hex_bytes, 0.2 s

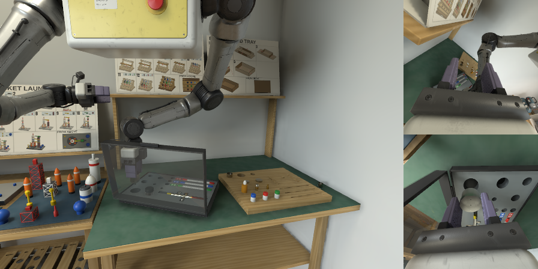R -252 314 730, 0 100 0, 8 0 100, 40. L -387 32 848, 91 0 40, 35 -50 -79, 47. Base. Camera 422, 0 22 98, 100 -2 0

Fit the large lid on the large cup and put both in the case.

8047FF816800800800A9180080080080080080080B800800800
